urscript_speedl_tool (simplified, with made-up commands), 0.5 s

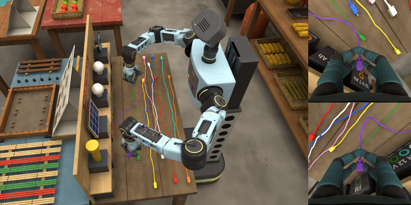R -140 1107 1038, 0 100 1, -61 1 -79, 0, tips 19 -3 131, 19 6 132, -19 14 131, -19 -13 130. L -110 1110 564, -1 100 0, 79 1 -62, 0, tips 19 2 130, 19 -6 132, -19 -13 131, -19 13 130. Base. Camera 1229, 0 79 62, 100 0 0

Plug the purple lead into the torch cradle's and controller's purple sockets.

right: speedl(in_tool([0.145, 0.184, 0.063, 0.00, 0.00, -0.73]), a=5)
right: rq_move(255)
right: set_thumb([0.000, 0.000, 0.000])
right: set_index([0.000, 0.000, 0.000])
right: set_middle([0.000, 0.000, 0.000])
right: set_ring([0.000, 0.000, 0.000])
left: speedl(in_tool([-0.034, 0.051, -0.069, 0.01, 0.00, 0.65]), a=5)
left: rq_move(255)
left: set_thumb([0.000, 0.000, 0.000])
left: set_index([0.000, 0.000, 0.000])
left: set_middle([0.000, 0.000, 0.000])
left: set_ring([0.000, 0.000, 0.000])
set_base([0.000, 0.000, 0.000])
